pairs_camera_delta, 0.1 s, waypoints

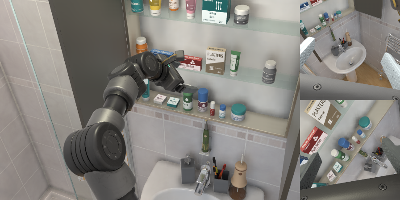R 111 -74 1095, 65 8 76, 45 76 -47, 100. L -412 126 758, 86 -6 51, 34 81 -48, 110. Camera 2240, -7 -78 -62

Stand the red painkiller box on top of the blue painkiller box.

R: position x=+2 y=-26 z=+61 rotation rx=-1.4 ry=-5.7 rz=-21.6 | L: position x=+0 y=+0 z=+0
